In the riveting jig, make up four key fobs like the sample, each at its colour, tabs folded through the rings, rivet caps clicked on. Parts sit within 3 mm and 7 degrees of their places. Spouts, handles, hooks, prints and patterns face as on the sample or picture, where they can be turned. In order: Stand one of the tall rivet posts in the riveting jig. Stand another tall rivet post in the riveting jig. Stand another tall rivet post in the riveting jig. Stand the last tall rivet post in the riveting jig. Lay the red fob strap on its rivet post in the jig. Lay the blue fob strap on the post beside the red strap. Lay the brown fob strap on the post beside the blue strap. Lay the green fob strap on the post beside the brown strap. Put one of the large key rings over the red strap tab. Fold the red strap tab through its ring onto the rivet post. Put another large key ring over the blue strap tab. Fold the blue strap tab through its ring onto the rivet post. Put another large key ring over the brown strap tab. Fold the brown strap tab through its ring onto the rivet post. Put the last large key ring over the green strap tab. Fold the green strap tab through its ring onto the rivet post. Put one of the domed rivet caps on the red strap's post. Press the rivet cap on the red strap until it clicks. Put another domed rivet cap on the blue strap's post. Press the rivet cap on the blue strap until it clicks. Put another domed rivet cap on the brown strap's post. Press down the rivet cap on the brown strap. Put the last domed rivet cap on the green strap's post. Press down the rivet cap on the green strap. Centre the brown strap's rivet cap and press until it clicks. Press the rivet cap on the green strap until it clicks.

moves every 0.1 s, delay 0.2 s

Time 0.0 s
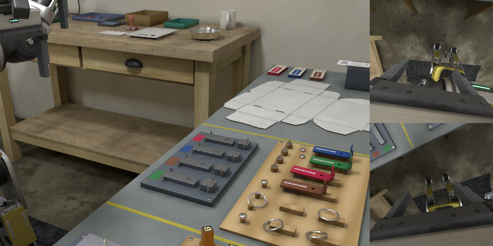C523 R420554429500600500440500420110e373516377 L415540489501600500441501420110e416502559

hold
B500500502
B500500507
B500500513
B500500521
B500500528
B500500534
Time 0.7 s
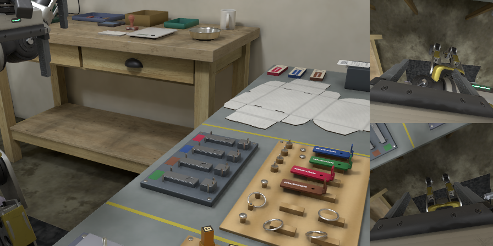C523 R421554431500600500442500418110e376516378 L415540491501600500443501418110e413502562

R500500501 B500500540
B500500547
L500500501 B500500553
B500500558
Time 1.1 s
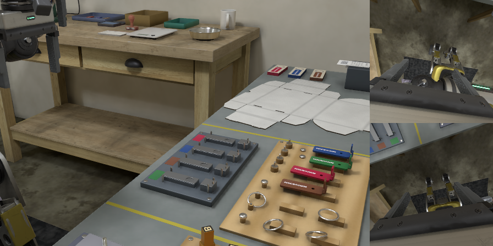C523 R425554439500600500452500412110e387516382 L412540498501600500452501412110e402502569

B500500562
B500500567
B500500572
B500500576
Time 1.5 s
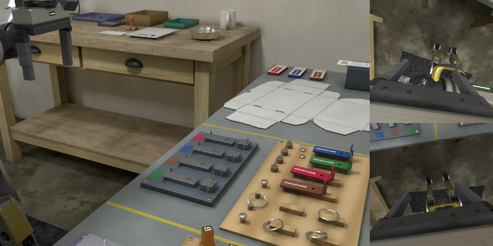C523 R430554453500600500468500405110e403516391 L407540509501600500468500405110e383502577

R500500501 B500500578
B500500581
B500500583
B500500585
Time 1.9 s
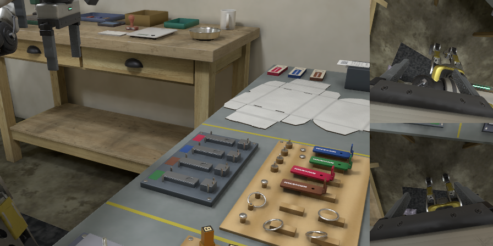C523 R432554473500600500490500401110e420516406 L397540522501600500490500400110e358502583

L499500500 B500500585
B500500586
B500500586
B500500585
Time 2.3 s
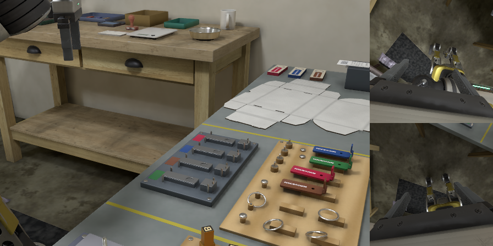C523 R430554494500600500515500401110e435516427 L383540533501600500516500401110e330502582

B500500584
B500500582
B500500580
B500500577
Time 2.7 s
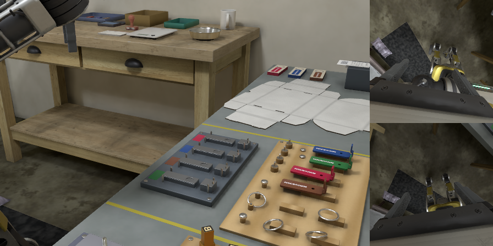C523 R422554514500600500540500408110e443516450 L367540540501600501540500408110e303502575

B500500573
B500500569
B500500565
B500500560
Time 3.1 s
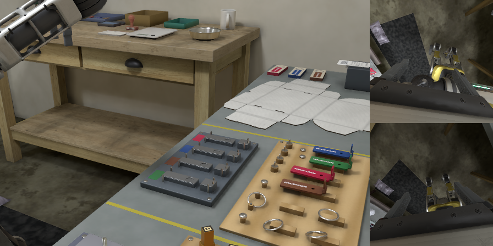C523 R410554530500600500559500419110e446516472 L351540543500600501560500420110e282502563

B500500555
R501500500 L501500500 B500500549
B500500543
B500500537
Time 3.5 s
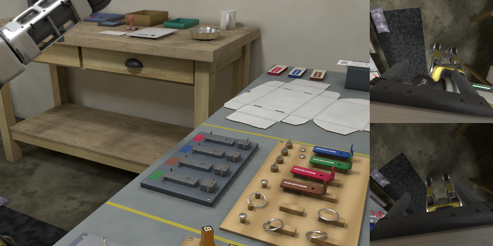C523 R399554540500600500572500431110e445516489 L339540542500600501573500431110e268502550

B500500531
B500500524
B500500517
R501500499 L501500500 B500500510
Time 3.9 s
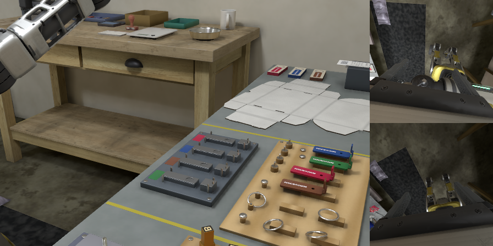C523 R392554545500600500579500439110e443516498 L332540541500600501579500439110e261502543

B501500502
B506500494
B515500486
B525500478
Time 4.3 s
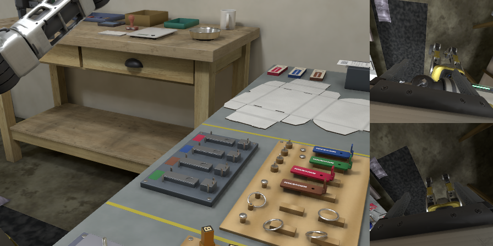C523 R391554546500600500581500441110e443516499 L331540541500600501581500441110e261502542

B534499470
B543498463
B550498456
L502500501 B557498450
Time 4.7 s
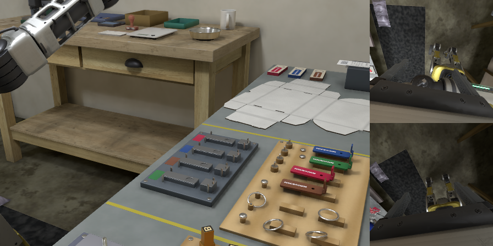C523 R403554552500600500576500435110e454516502 L343540551500600501576500435110e276502560

B562497445
R501500500 B566496441
R502500499 B568496438
B570496437
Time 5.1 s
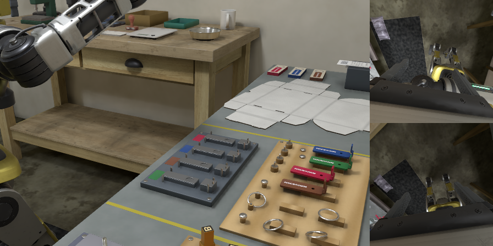C523 R431554562500600500565500424110e474516504 L371540570500600501566500425110e308502590

B570496437
B569496438
B567496440
B563496444
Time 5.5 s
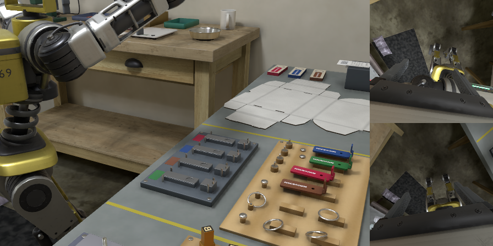C523 R466554567500600500550500413110e497516502 L409540586500600501550500414110e350502618

B558497449
B552498454
B545499460
B536499467
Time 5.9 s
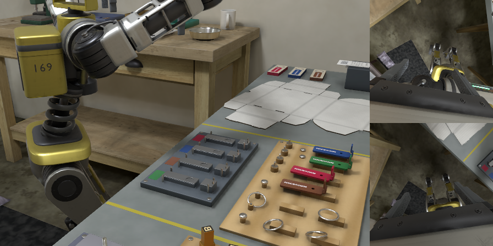C523 R497554566500600500535500406110e517516497 L444540594500600501536500407110e389502634

B527499475
R498499500 B518499483
R498500501 L498500500 B509500492
hold
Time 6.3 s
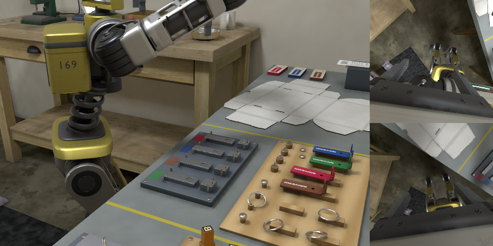C523 R514554563500600500526500404110e526516494 L464540596500600501527501404110e410502640

hold
hold
hold
hold
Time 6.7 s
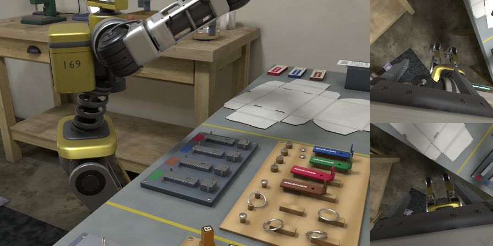C523 R515554563500600500526500403110e526516494 L465540597501600501526500404110e410502641

hold
R503503495500501500460
R508506487500503500460
R515511476500506500460
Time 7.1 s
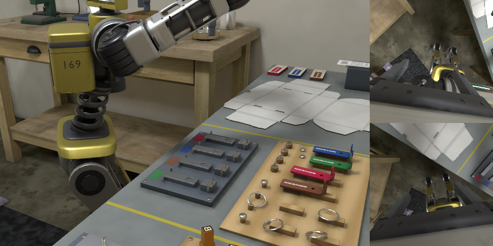C523 R515554563500600500526500403110e526517493 L465540597501600501526500404110e410502641

R521516467500509500460
R524519461500510500460
R526520458500510500460
R526520457500511500460e500514455
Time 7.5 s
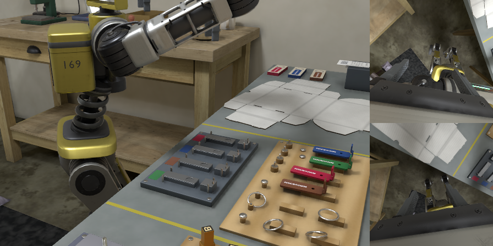C523 R522560552500600500516500401070e530521479 L465540597501600501526500404110e410502641

R526520457499511500477
R526520457499511500500
R526520458500511500500
R526520458500511500500
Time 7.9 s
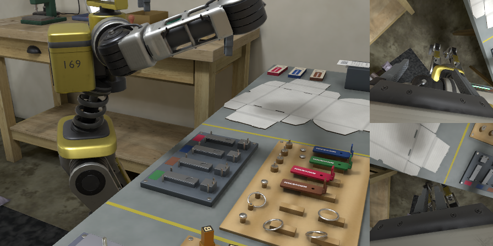C523 R533568534500600500500500400015e529528461 L465540596501600501526500404110e410502641

R526520457500510500500
R526520457499510500500
R527520457499511500500e485511471
R527520458500511500500
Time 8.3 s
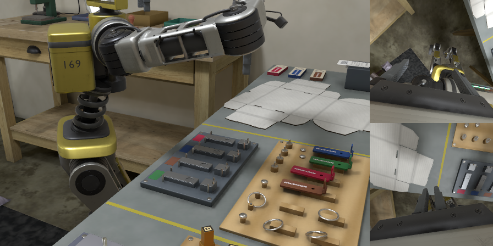C523 R543576518500600501486501401015e526534449 L465540597501600501526500404110e410502641

R526520458500511499500
R526521457500511499500
R526520458500511500500
R523518464499511500500
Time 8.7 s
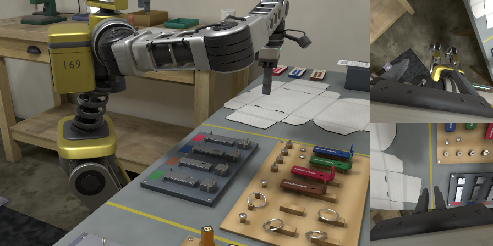C523 R556586497500600500468500405015e518541435 L465540596501600501526500404110e410502641

R519518470499510500500
R514523477500506500500
R510528483
R506526491
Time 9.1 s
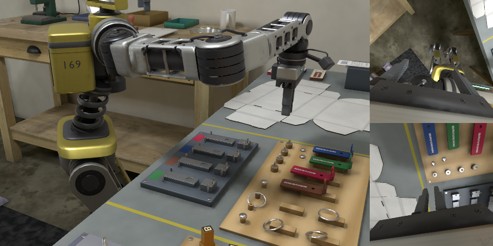C523 R565594482499600500454500411015e515546431 L465540597501600501526500404110e410502641

R502519497
R500510500
hold
hold
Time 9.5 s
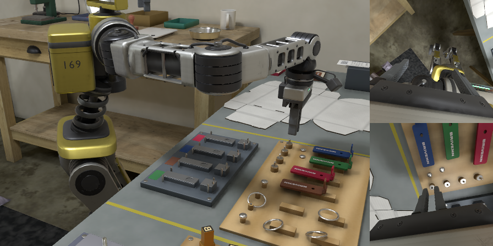C523 R567604479499600500454500411015e514548430 L465540597501600501526500404110e410502641

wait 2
R500504500
R499509500
R499512500
R500511500499501499500
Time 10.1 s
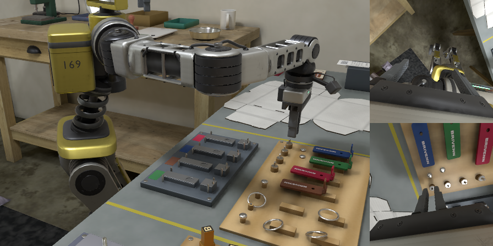C523 R567605479500600500454500411015e514549430 L465540597501600501526500404110e410502641

R500508500
R500504501500500500500
R500502500e500498500
Re500497500
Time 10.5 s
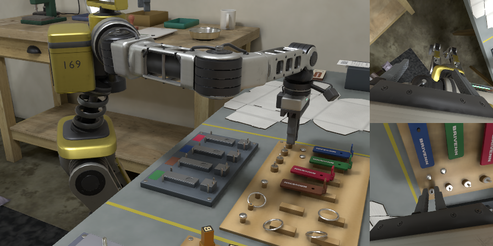C523 R567609479500600499453500412015e514550430 L465540597501600501526500404110e410502641

R500500500
hold
R500500500500500500485
hold
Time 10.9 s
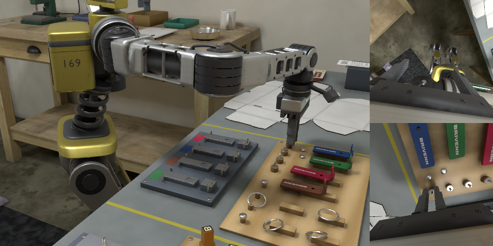C523 R567609479500600500454500411015e514549430 L465540597501600501526500404110e410502641

hold
hold
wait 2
R500492500
R498485500
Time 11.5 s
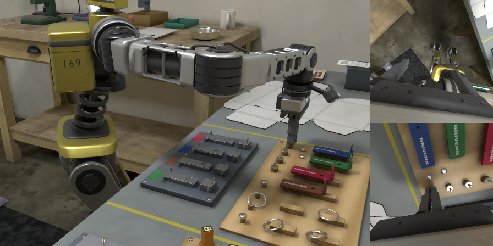C523 R567609479500600500454500411004e514549430 L465540597501600501526500404110e410502641

R491479501
R481479501
R465486502
R452495503
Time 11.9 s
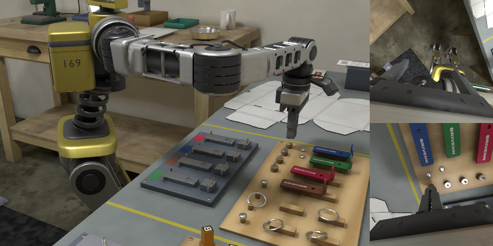C523 R564603479500600500453500411004e512547428 L465540597501600501526500404110e410502641

R445500503
R444501503
R448501503
R457502503
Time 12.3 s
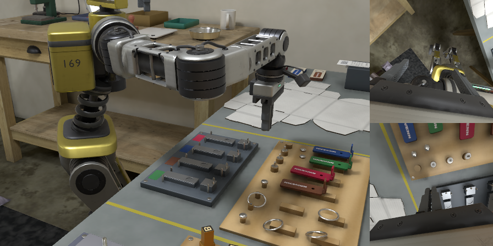C523 R544600480501600500454500411004e502549420 L465540597500600501526500404110e410502641

R472507502
R486511501
R495508500
hold
